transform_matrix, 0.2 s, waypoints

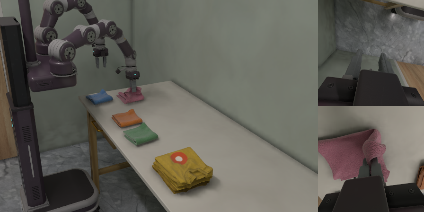R 523 -10 847, 1 -17 -99, 2 -98 17, 8. L 431 324 921, 0 0 -100, -100 -2 0, 40. Base. Camera -290 -1797 1648, 44 79 -42, 88 -48 3
right matrix: 1.000 0.020 0.014 0.523 0.022 -0.985 -0.172 -0.010 0.010 0.172 -0.985 0.847; gripper: 0.008
left matrix: 0.018 -1.000 -0.001 0.431 -1.000 -0.018 -0.001 0.324 0.001 0.001 -1.000 0.921; gripper: 0.040
base: 0.000 0.000 0.000

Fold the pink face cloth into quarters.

right matrix: 1.000 0.022 0.014 0.522 0.024 -0.988 -0.150 0.004 0.011 0.150 -0.989 0.840; gripper: 0.005
left matrix: 0.018 -1.000 -0.001 0.431 -1.000 -0.018 -0.001 0.324 0.001 0.001 -1.000 0.920
